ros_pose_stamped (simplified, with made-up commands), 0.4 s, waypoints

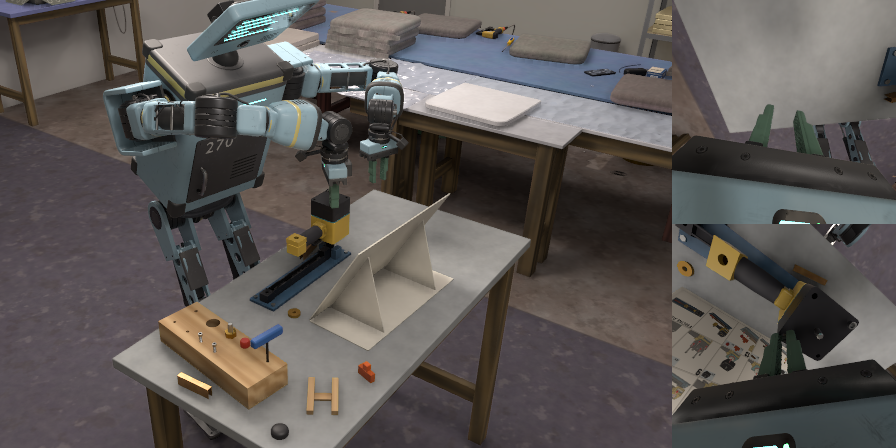R 465 52 199, 1 2 -100, -83 55 0, 9. L 361 339 145, 1 0 -100, -16 -99 0, 29. Base. Camera 1638 -1111 1042, -62 62 -48, 70 71 2
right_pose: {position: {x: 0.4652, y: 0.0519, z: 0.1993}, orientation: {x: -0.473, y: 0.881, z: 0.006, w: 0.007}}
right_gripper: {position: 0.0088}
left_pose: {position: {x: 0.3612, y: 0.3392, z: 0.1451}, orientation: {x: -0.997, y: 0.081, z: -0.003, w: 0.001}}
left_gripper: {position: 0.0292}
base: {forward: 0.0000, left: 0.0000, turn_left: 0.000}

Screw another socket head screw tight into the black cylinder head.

right_pose: {position: {x: 0.4642, y: 0.0481, z: 0.2012}, orientation: {x: -0.054, y: 0.998, z: 0.004, w: 0.003}}
right_gripper: {position: 0.0000}
left_pose: {position: {x: 0.3612, y: 0.3383, z: 0.1460}, orientation: {x: -0.997, y: 0.081, z: -0.003, w: 0.001}}
base: {forward: -0.0001, left: 0.0001, turn_left: 0.000}
